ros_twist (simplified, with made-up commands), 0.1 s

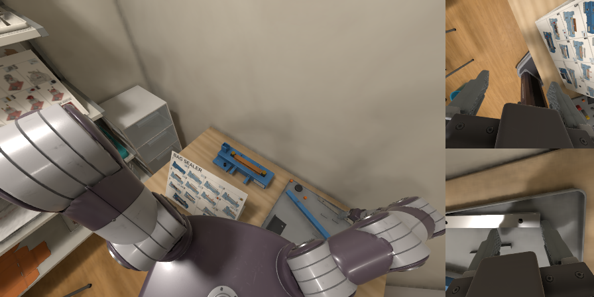R 352 -559 25, 14 8 -99, -45 -88 -13, 65. L 172 410 391, 0 1 -100, 48 -88 -1, 94. Base. Camera 13 15 907, 59 14 -80, 22 -97 0

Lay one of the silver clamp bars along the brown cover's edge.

right_twist: {linear: {x: 0.004, y: -0.006, z: 0.042}, angular: {x: -0.01, y: 0.00, z: 0.17}}
right_gripper: {position: 0.065}
left_twist: {linear: {x: 0.000, y: 0.000, z: 0.000}, angular: {x: 0.00, y: 0.00, z: 0.00}}
left_gripper: {position: 0.094}
cmd_vel: {linear: {x: 0.000, y: 0.000}, angular: {z: 0.00}}
